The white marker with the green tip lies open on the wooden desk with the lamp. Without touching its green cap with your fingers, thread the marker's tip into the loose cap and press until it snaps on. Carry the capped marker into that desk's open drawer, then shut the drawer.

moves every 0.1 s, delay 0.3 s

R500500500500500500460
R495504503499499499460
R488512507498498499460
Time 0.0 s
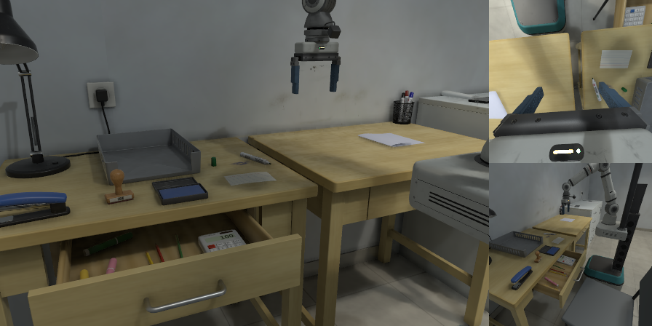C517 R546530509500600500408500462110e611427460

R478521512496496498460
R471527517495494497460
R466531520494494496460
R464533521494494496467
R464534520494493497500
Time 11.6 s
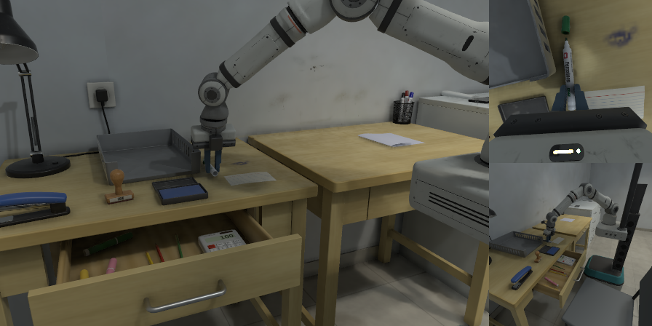C517 R476582494493597523596500527015e556475460

R498500506
R499499505
R500499505
R501499504
R501500504
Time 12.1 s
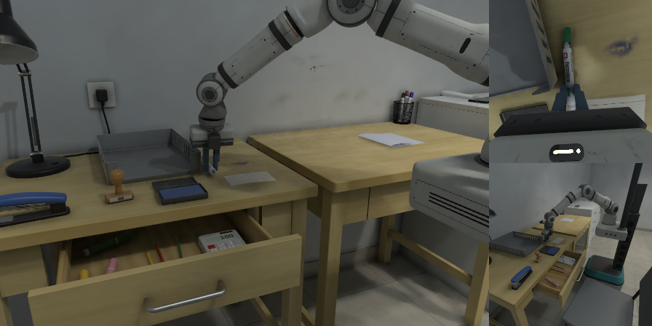C517 R474582498493597523596500527015e555478462

R500501504
R499501504
R499500504
R499499504
R499498504
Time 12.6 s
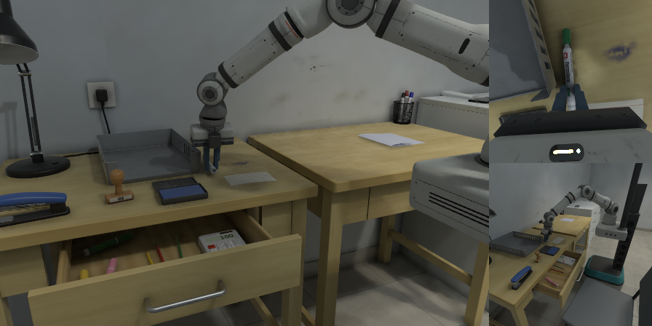C517 R474582501493597523596500527015e555478463

R499499504
R500500504
hold
R500499502
R500499501
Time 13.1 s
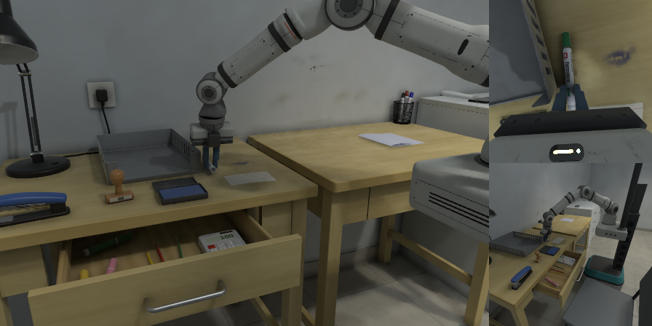C517 R474582503493597523596500527015e555480465

hold
hold
R504490495502500500500
R507481488503499501500
R511477474505498501500
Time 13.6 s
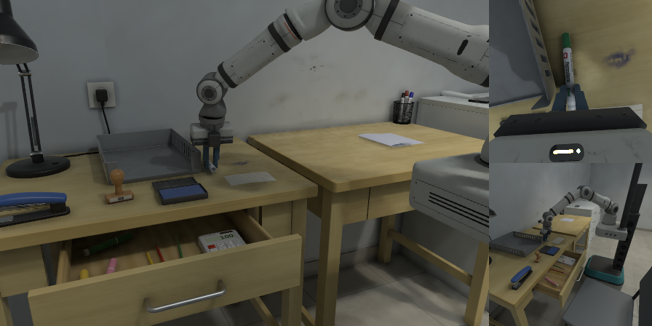C517 R474582503493597523596500527015e555480465

R515481462505498501500
R515488453504498501500
R514495449503498501500
R510500447502498500500
R506501446501498500500
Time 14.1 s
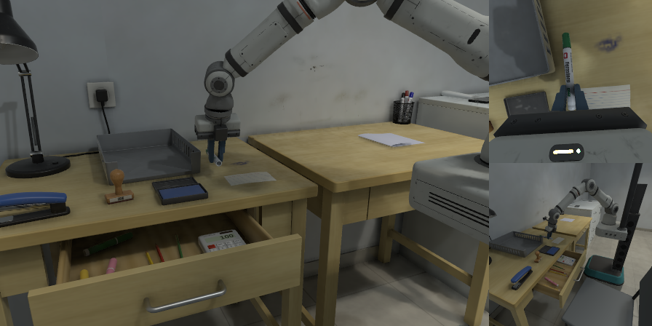C517 R479573491490595530595500530015e559468457

R502503446501498500500
R499504446
R498505446500499500500
R497505447500498500500
R497506447
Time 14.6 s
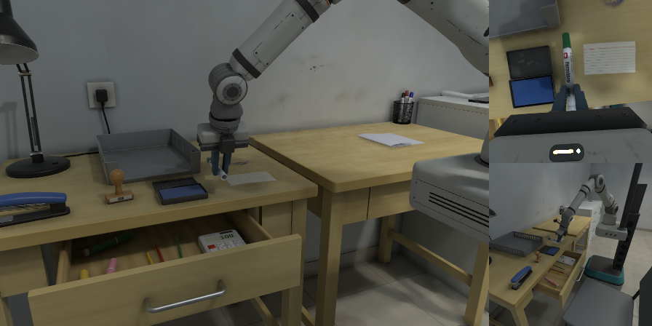C517 R483574462488594533594500533015e562460442

R496506447500499500500
R496506447500499500500
R496507448500498500500
R495512454
R494519464499499500500
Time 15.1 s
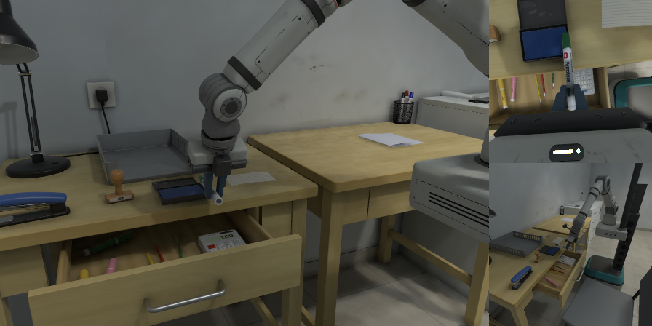C517 R481577430488594533593500536015e560464423

R494523477498499500500
R495522488497499500500
R496515495
R498509498
R499503499
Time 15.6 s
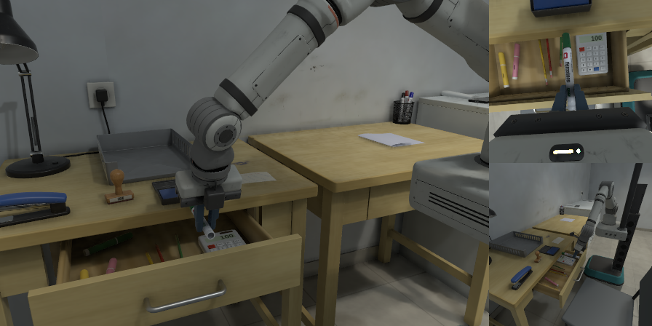C517 R478586414487594532593500537015e557472414

R500501500
hold
hold
R500500506
R499500512
R498500512
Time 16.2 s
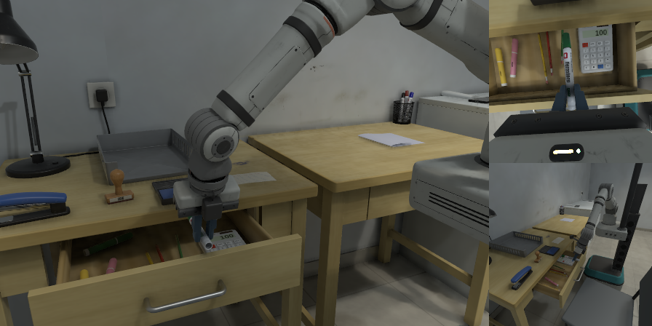C517 R478589413487594530593500538015e555475414

R499500509
R499500507
R498499506
R498499506
R497500507
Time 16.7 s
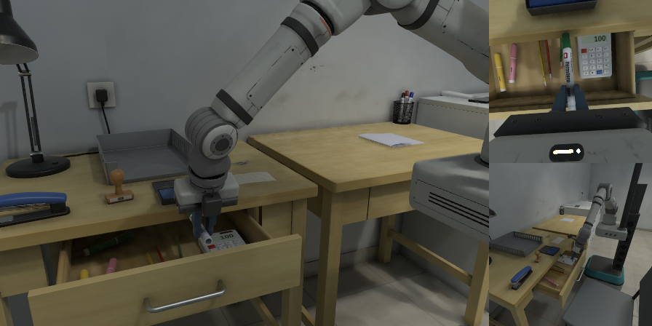C517 R477589418487594530593500538015e555475416

R497500508501500500500
hold
hold
R500501500500500500500
R503502493499500499500
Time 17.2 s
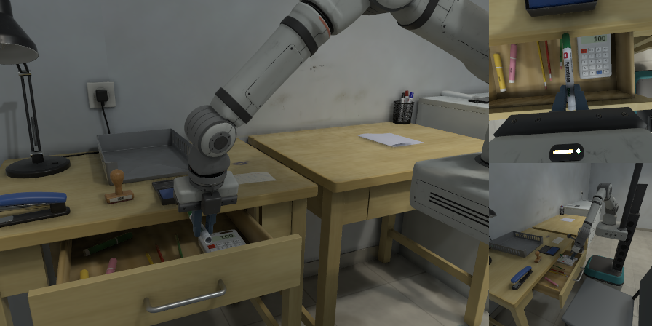C517 R477589418488595529593500538015e554475417

R503503493493500497500
R501503498487500495500
R498503505483500494500
R497506508482500493500
R494514514485500494500
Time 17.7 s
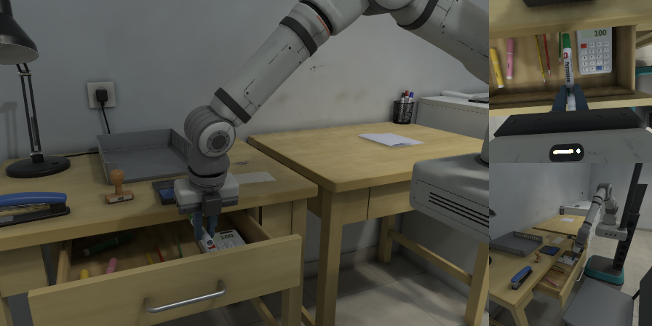C517 R478590416491597523593500538015e554475417

R491523520489500496500
R492527519498500499500
R494527515508500503500
R496526511514500506500
R496526510516500507500
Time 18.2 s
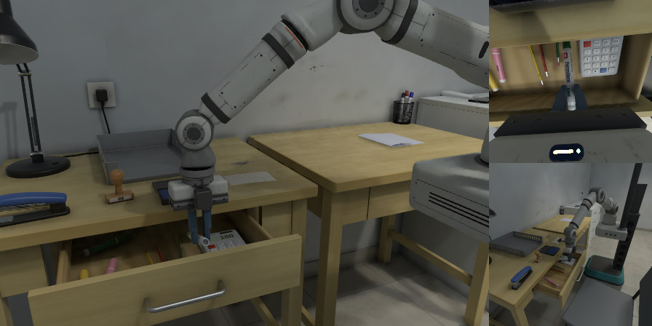C517 R475598423501600497593500538015e549482429

R497523509516500507500
R497519508513500506500
R497515507509500504500
R497511507506500502500
R498506504503500501500
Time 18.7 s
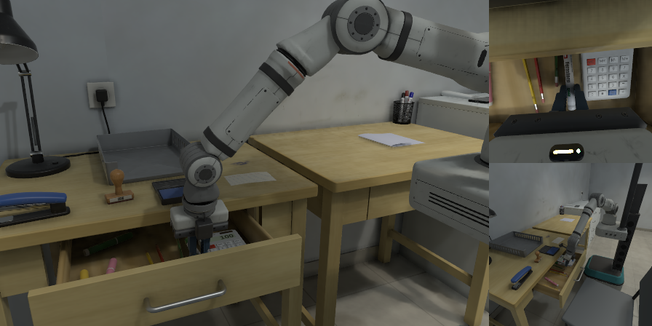C517 R473611429491597522593500538015e547491425

hold
hold
R501500500500500500510
R501500500500500500507
hold
hold
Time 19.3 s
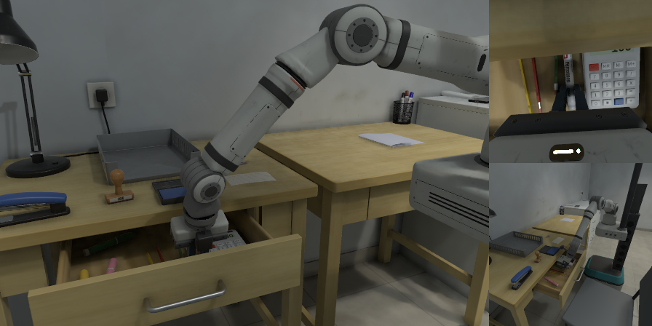C517 R471615431488595529593500538015e546496423

hold
hold
hold
R500489498501500500500
R501477496502500501500
